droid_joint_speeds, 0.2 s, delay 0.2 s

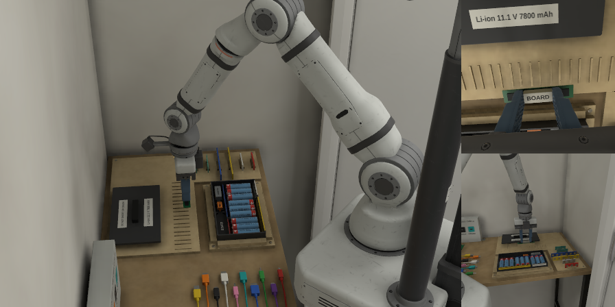R joints -10 38 111 0 31 -34, 554 89 59, 0 0 -100, 70 -71 0, 35. Torso joints 526. Base. Camera -361 1096 1102, 50 -65 -56, -79 -61 0

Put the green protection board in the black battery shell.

[-0.11, -0.21, 0.58, -0.02, -0.41, 0.18, 1.00, 0.000, 0.000, 0.000, 0.00]
